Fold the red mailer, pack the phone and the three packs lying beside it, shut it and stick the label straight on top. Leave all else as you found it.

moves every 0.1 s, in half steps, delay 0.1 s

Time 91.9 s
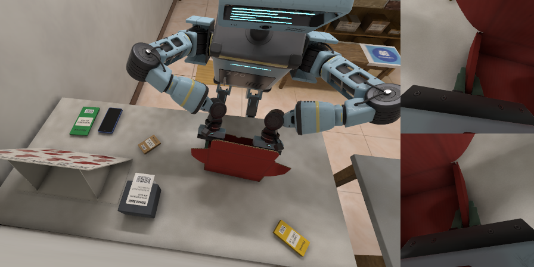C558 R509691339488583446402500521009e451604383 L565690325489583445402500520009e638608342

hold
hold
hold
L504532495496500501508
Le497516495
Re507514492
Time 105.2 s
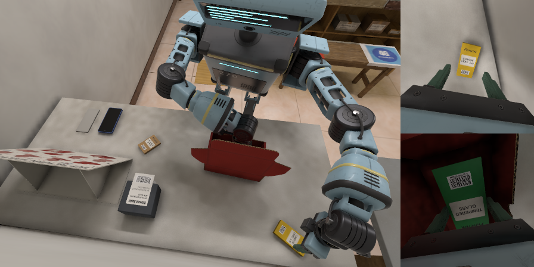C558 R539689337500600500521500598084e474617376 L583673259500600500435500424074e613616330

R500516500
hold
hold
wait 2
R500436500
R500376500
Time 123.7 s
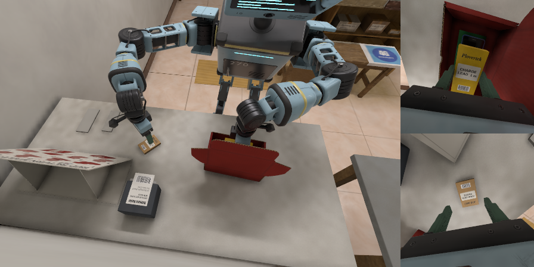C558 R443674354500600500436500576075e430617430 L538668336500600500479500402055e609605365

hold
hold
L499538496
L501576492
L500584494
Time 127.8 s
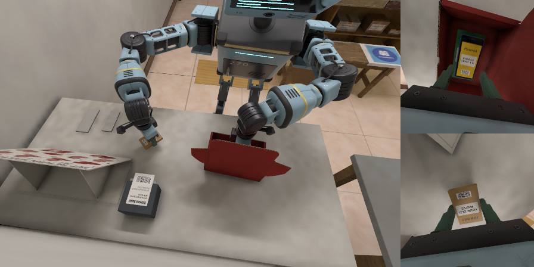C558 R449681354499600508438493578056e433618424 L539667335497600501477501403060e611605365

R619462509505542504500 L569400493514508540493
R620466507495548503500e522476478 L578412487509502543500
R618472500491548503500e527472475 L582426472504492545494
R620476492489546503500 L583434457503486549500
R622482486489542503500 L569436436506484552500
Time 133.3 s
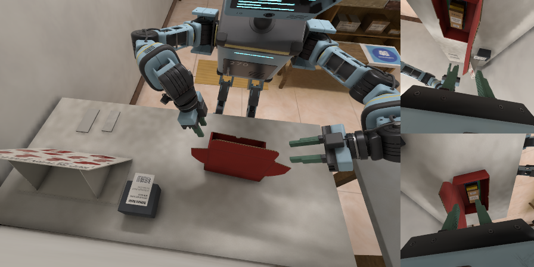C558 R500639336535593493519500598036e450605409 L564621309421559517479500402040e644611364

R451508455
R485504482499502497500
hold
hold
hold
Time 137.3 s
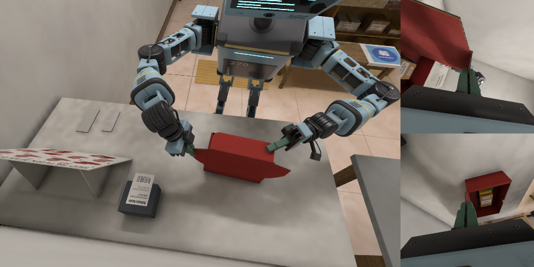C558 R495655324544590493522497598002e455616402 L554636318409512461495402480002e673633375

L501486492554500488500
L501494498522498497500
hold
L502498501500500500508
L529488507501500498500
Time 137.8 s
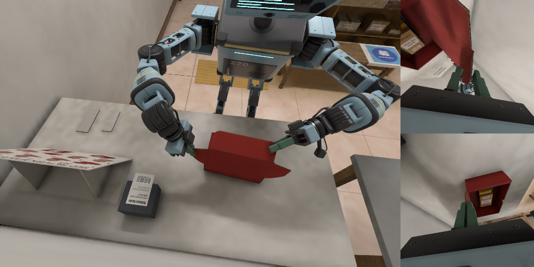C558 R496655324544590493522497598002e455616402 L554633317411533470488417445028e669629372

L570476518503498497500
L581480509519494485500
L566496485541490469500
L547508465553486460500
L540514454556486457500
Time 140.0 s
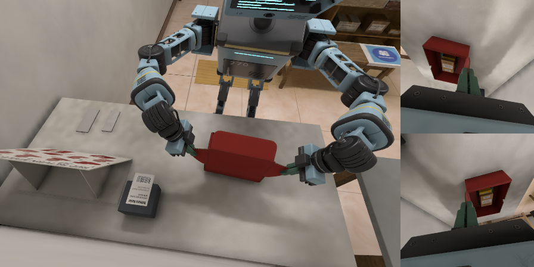C558 R496655324544590494522496598002e455616402 L571654307458590513479504402002e638616362

R508500519493546502500 L504500520494454500500
R512500527491556503500 L505500529491444501500
R517502526491562501500e454466551 L501502530492438504500e569470526
R519502527492568499500e466458546 L497502530492432504500e555460526
R521504526494568498500e481466532 L494504532494432504500e536466520
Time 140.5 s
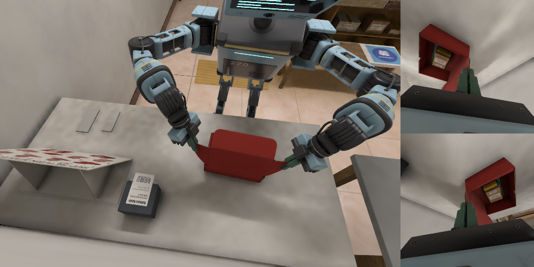C558 R498655329535589472558503582002e443612413 L572655312456589490518497402002e654612367

R522504522495566496500e495472515 L490504530494434504500e517468514
R524504518493566496500 L487504527496436505500e498466508
R526506517493566496500 L483506526496436507500e482464503
R527506513493564496500e529464480 L480506523495434509500e466462500
R529506509494568494500e543464470 L476506522495432509500
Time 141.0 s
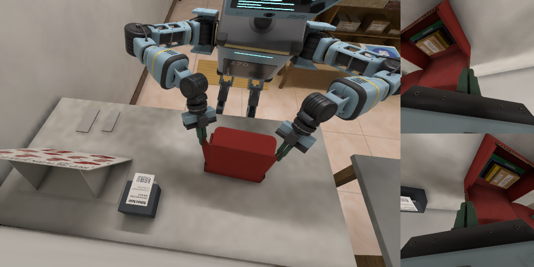C558 R504656335513585449594505533002e442604417 L569655320467585460571495430002e658603370

R532506504492572491500 L471506518496430511500
R532510504486568491500 L473510519492434512500
R523518514473546498500 L484518522477454514500
R514528521461524502500 L496528526464476514500
R507534525455510509500 L502534528456492513500
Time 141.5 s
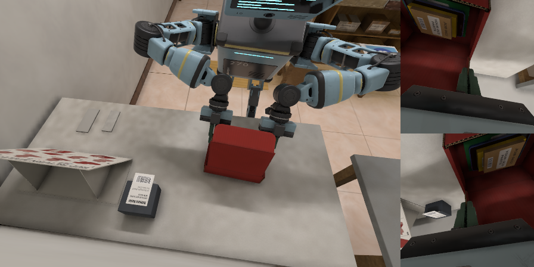C558 R512659337485576437597500476002e454599408 L563658325488577437598500481002e645598368

R505540525452504512500e514534477 L505538525452498512500e484536484
R502542520450502511500e522546469 L506542521450498511500e473548481
R503538516457502511500e527550469 L503538518457498511500e467550479
R501522509475502507500e515534480 L501524511477500507500
Re509510492 L501508504493500502500
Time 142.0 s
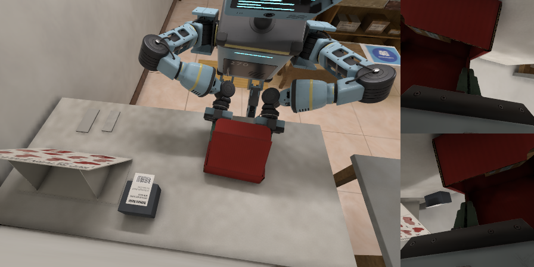C558 R513668344478540411596495474002e458609402 L564667331483540410599505483003e639608363

hold
L500502500
R498502499502500501490 L500502500500500500523
L499502497500498500500
L501496509503498499500
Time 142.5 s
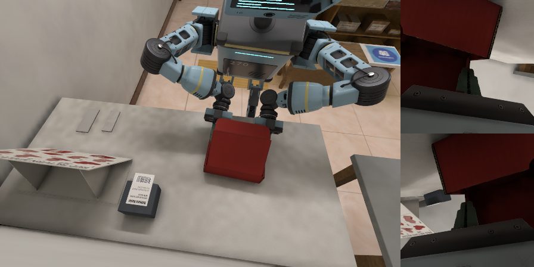C558 R513669344477537410596495474002e459610401 L564668332483538409598505483009e638609363

R500502500500502500500 L509480545507498498500
L521466572518500495500e520466511
L537468560537502489500e556450522
L551476537555504484500e590450535
L560480521564506485500e605456546
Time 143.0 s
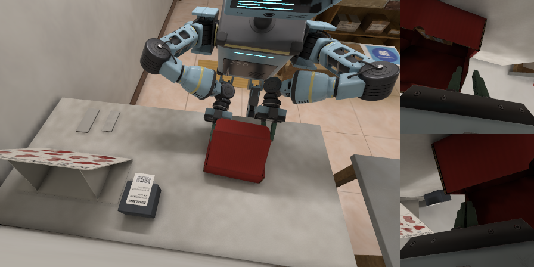C558 R513669344477537410596495474002e459610401 L568662343485551415599503484025e643603365

L560478515564506485540
L546474508562510482500
L525464502557520480500
L501446498543540476500e499496502
L483432495534558473500e476514482
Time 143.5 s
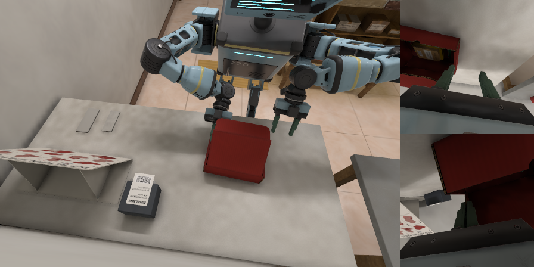C558 R513669344477537410596495473002e459611401 L581655347491590457597498475064e662595375

L470436490532570472500e450514472
L459448485529578474500e431496474
L437470480523586486500e424496476
L418490474516592501500e422508475
L405502468515594507500e410520473
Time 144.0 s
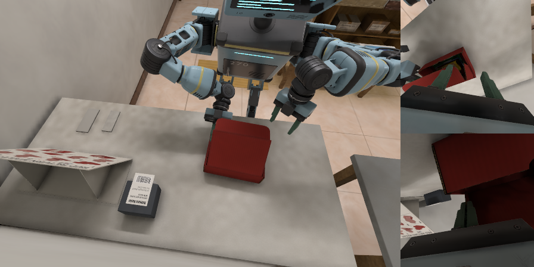C558 R513669344477537410596495474002e459611401 L571641344494599490559495419065e648596369

L400506466514592509500
L415510477512582508500
L442516490508564507500
L467534498504538506500
R499502497500500500524 L482554503501514503500
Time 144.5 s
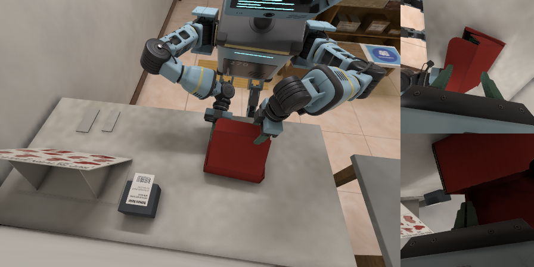C558 R513669344477537410596495474002e459610401 L549642337487599511486509401065e624603364

L492542504
R501498498 L497516501
R509482530502500501500
R510468566504498499500e493476510 L500504500
R470466562520496498500e446458550 L501514509497500501500
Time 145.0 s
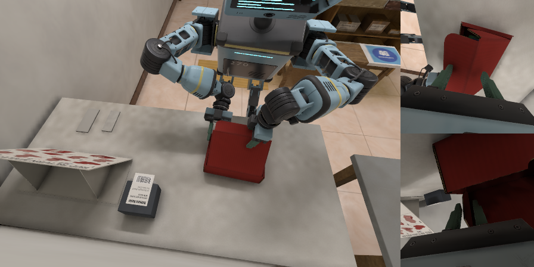C558 R514667346477538410596496474026e459610401 L546650338487598512479509403066e623607363

R417470536539494498540e400446602 L503526516496500501500
R398474518546494494540 L502534520494500500500
R409478509547494492540e408488616 L502536520493500502500
R440482472545494491534e458500560 L505536516493500502500
R469486433543498491500e504486501 L505538512496500501500
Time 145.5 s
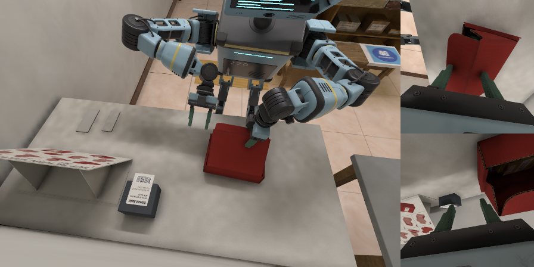C558 R496660356483565426597500478064e437601425 L547656342486599508479505402066e627610362

R484488407538500491500e533482462 L504528506497500501500
R485492401536500493500e544490447 L502514501
R488496406533498489500e548500442
R498502415530496484500e547510444
R518516424525494481500
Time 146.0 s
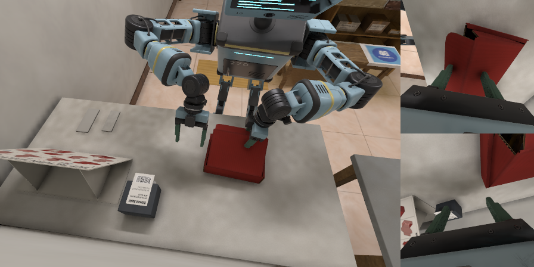C558 R490657333490588453598499479084e445599417 L548661344485599505479502402066e630612362

R544536428520494477500
R568554431517494474500
R588566436517492472500
R599568446514492475500
R604566458513494479500
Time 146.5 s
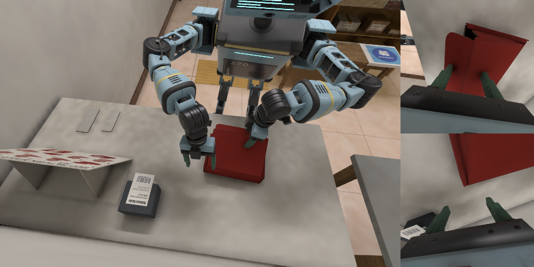C558 R504667314514595472597481483084e462610399 L548661344485599505479502402066e630612362

R603560474509496484500
R604556491
R586542506
R546520519
R514506521500502500500
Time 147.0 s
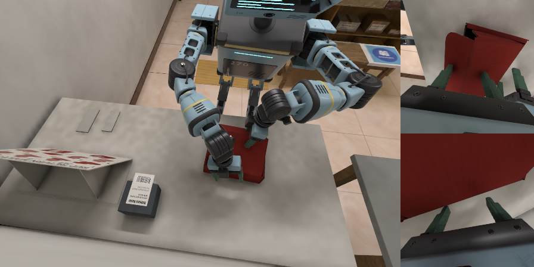C558 R531682309525595479595471485084e483622389 L548661344485599505479502402066e630612362

hold
R499500504
hold
hold
R498502499 L497504497487500502495
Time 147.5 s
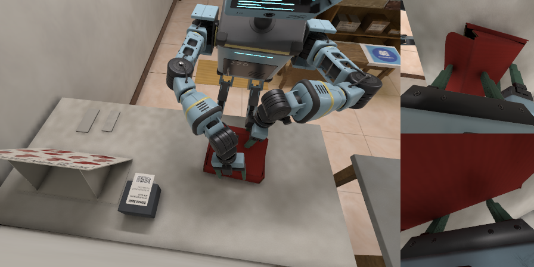C558 R532683312525594479595471484084e480622390 L548661344485599506479502402066e630612362

R495502496 L496508494473500506488
L496508492468500507500
L497510489468500507491
L498510487468500507500
L497512489466500508500e518490504
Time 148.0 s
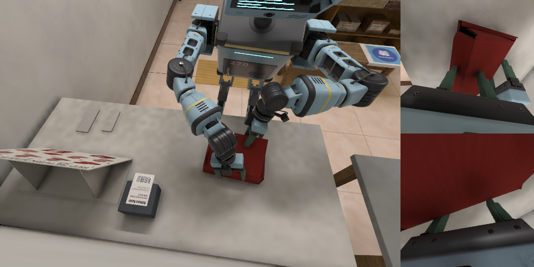C558 R532683311525594479594471484084e481622390 L547663342480596482479478405046e633610362

L499518496468500507500e516492503
L502524501471500505500e510500501
L501528504475500505500
L501526503479500506500
L500516500
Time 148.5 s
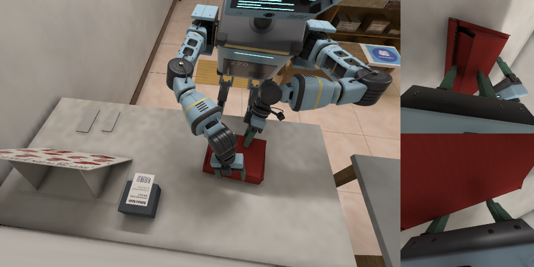C558 R532683311525594479594471484084e480622390 L547668343475587458481453414046e637609363

hold
hold
R487480488 L501508504503498499518
R471460480 L505514512509498497532
R453448489 L506522521523500493500
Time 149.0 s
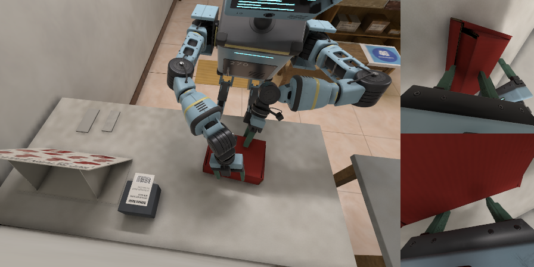C558 R530680309525595479594471484084e481622390 L547670344475587457482452414059e637610363

R435448507 L505526525538500491500
R414448519e435464527 L502532521540500492500
R405450522 L502538513536502493500
R436470515 L500524506522502497500
R477490505
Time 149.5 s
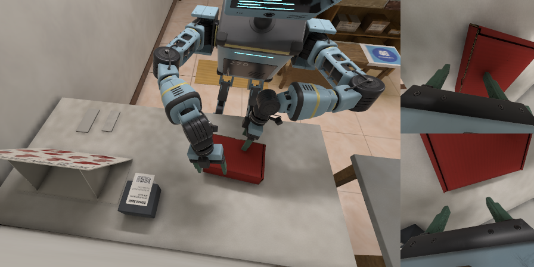C558 R510667312525594479594471484084e469614395 L548678349481597485479481404078e635615362

hold
hold
R465502504503474522460 L502462501503496499468
R428504509507448544500 L503422499504488499500e502456507
R415502511506440552500 L509418486507460504500e508452509
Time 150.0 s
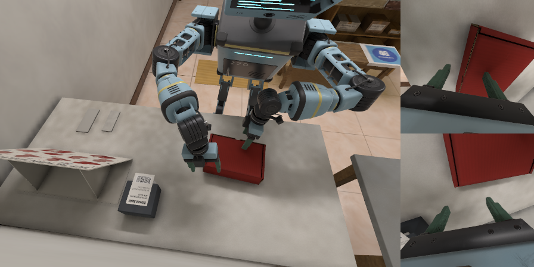C558 R504667313517597484598482496077e468613395 L548672349481597487481483403068e635615362

R415502511499440554500 L517444472515432507500e510468507
R413504508493440554500 L531462449518418508500
R413502508487440553500 L543468430516416509500
R415500509480440550500 L557472407516416509500
R419500510475440545500 L569478388516416509500
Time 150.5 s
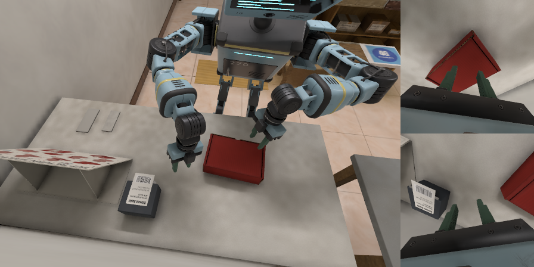C558 R481667315479595477582531549044e465608398 L556659336483598488546497411046e639607364

R422502509471442539500 L579486372516418509500
R422502507468444534500 L585494365517424507500
R427502506466446529500e418506581 L556498411509452505500
R426502508462446526500 L521500467502482501500
R430502509462446521500
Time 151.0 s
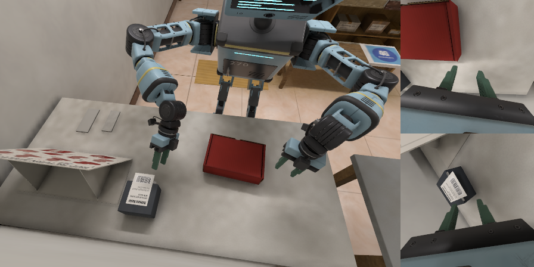C558 R460668317474573437533568565044e442606416 L574656308483598490588511454046e642609364

R432500508461450517500 L497498501
R456500505474466510500
R484500503
L500500500500500500500
hold
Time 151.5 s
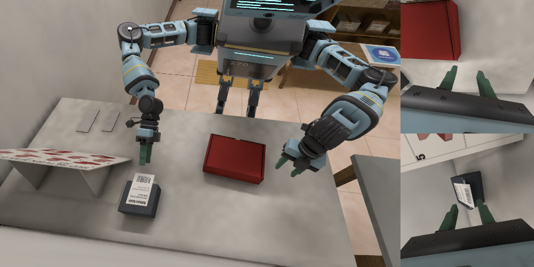C558 R449668319490554417506584554044e429614434 L574656308484598490588510454046e641609364

R499504497
R497518478 L500500500
R495534456
R494528448e525508454
R495512450e526500458
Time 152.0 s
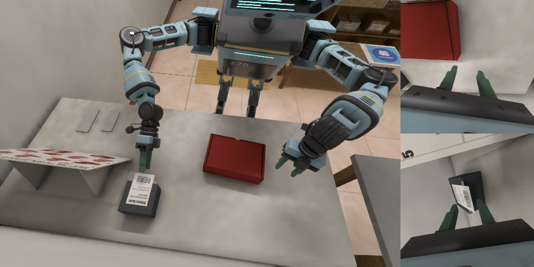C558 R448673313490555417506584554044e431616429 L574656308484598490588510454046e641609364

R498500468e519496473
R499500489500500500500
hold
R497500501500500500460
R499502502500500500460
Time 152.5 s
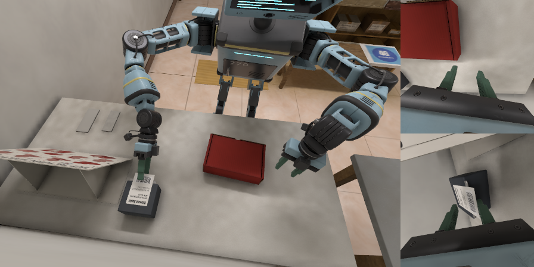C558 R448673307490555417507584554044e435615423 L574656308484598490588510454046e641609364

R500500500500500500460
R500500500500500500473
hold
R500500500
hold
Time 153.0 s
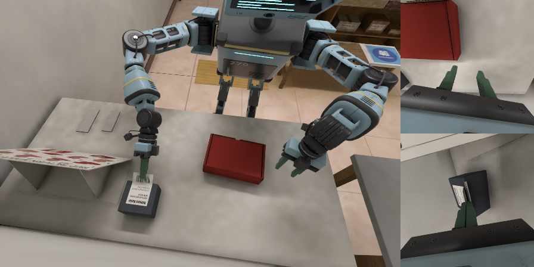C558 R448673307490555417506584554000e435616423 L574656308484598490588510454046e641609364

hold
hold
hold
R499476502
R500450506
R501426511e494466519
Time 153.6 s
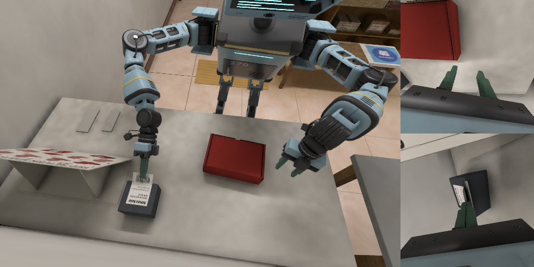C558 R448671307490555417506584554000e435614423 L574656308484598490588510454046e641609364

R507414511500502500500e493470521
R532432517496516499500e498488508
R559464525490534497500
R589480530485540495500
R611486533483536495500 L500500500
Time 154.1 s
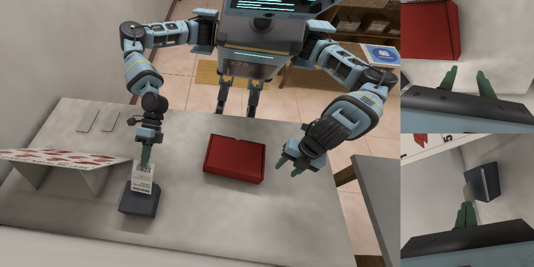C558 R454654312480552417514585550000e434609426 L574656308484598490588510454046e641609364

R624492533488520492500e537496451
R626496532493500489500e534490460
R625496529499484489500
R628500533504476493500
R628504534509474497500e533488469
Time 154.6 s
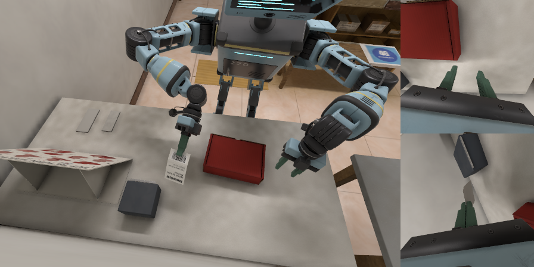C558 R486651321475547415526588541000e442609416 L574656308484598490588510454046e641609364

R627504536510476501500e543480463
R626504538509482505500e559478454
R625508542510490509500e579480443
R620508545508500513500e600480437
R612510544506506514500e612486439
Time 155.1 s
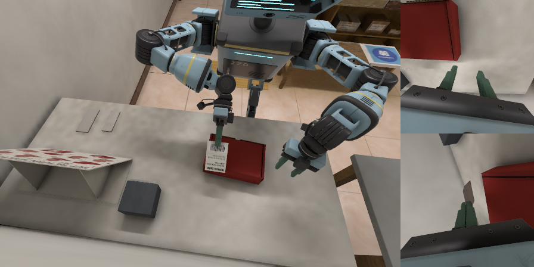C558 R520652331489553416516584552000e456604405 L574656308484598490588510454046e641609364

R569506528503506509500e577490464
hold
R498500499
hold
R501502498
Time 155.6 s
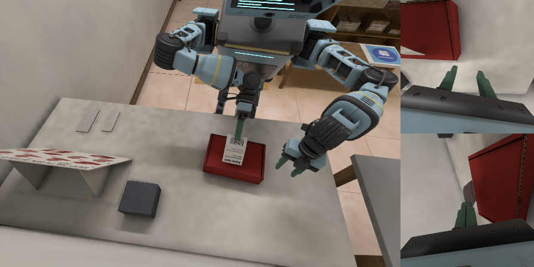C558 R535654338482555418511584554000e472602396 L574656308484598490588510454046e641609364

R498516493500502500500
R494530487498504499500
R497532497496504501500
R503526511495502503500 L493502502500498500497
R507524519493500502500 L452510518501492496497
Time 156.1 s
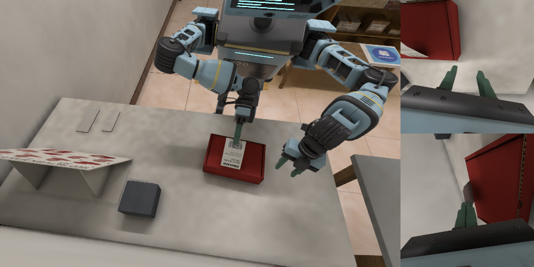C558 R534658336481554418513584552000e473605395 L574656308484598490588510454046e641609364

R504524520493500502500 L409520534501486492500
R500526519493500502500 L386526541501482490500e403494494
R503528516493500502500 L384526543501480490500e392494501
R505530512493500502500 L385524543502480492500
R503530511493500502500 L392528541502482492500
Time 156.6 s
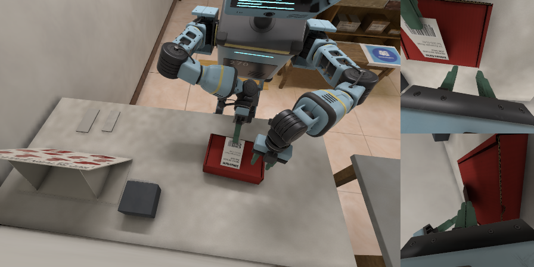C558 R535665341480548415511588547000e475609393 L551661316491599489594504466043e622608363

R501530509493500502500 L416548534502486494500
R502530507493500502500 L443568526501490496500
R503518503496500501500 L473558512
R502506501 L491536503
L500516500
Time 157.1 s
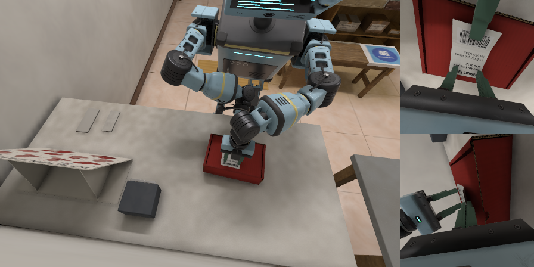C558 R536673343479543412510590542000e478615391 L532674324497600490597500477043e602615365

L502510501500500500500
hold
hold
R499496502500500500510
R501492504e502484501
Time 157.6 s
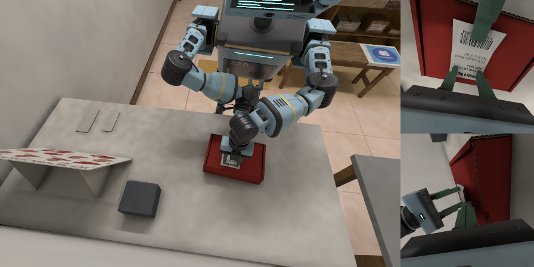C558 R536673343479543412510590542000e478615391 L532675324497599490597500477043e601615365

R507484523e516464501
R507478544e520456502 L502506501
R485468560e506440513 L501494503
R457464568503500499520e473438525 L503484509
R429468559513498498500e425448545 L509484537
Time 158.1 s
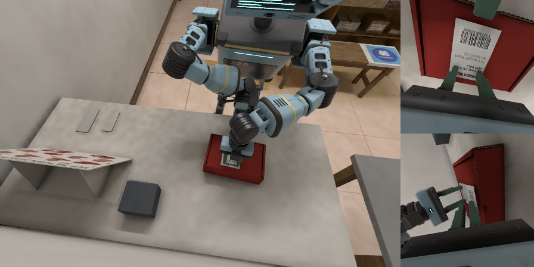C558 R536667352479543412510591541010e480605392 L532675324498599490597500477043e601615365

R410474547526494498500e383452572 L515494559
R402478538539492496500e356456601 L512512548
R401482534549490492500e355468626 L504522520
R400484531553488492500e362498636 L501518504
R400486529554488490500e380542627 L500504500
